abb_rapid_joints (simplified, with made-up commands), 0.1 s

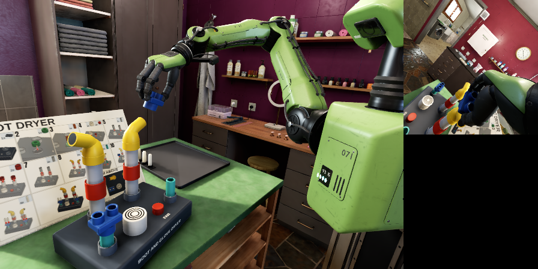R joints 1 137 111 29 113, 491 -241 346, 34 11 -93, 62 72 31, 48, tips 15 15 124, 24 78 125, 6 78 125, -10 42 56. Torso joints 597. Base. Camera 477 343 431, -19 -94 -30, -98 18 7
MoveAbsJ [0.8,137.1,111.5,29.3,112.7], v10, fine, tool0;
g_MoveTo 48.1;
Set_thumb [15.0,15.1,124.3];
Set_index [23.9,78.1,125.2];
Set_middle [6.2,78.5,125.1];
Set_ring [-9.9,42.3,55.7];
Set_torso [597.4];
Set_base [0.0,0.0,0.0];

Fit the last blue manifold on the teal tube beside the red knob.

MoveAbsJ [-2.3,139.7,115.0,31.4,112.0], v300, fine, tool0;
g_MoveTo 33.4;
Set_thumb [16.9,41.3,119.0];
Set_index [22.7,64.8,123.2];
Set_middle [6.4,66.2,122.2];
Set_ring [-9.9,41.9,56.4];
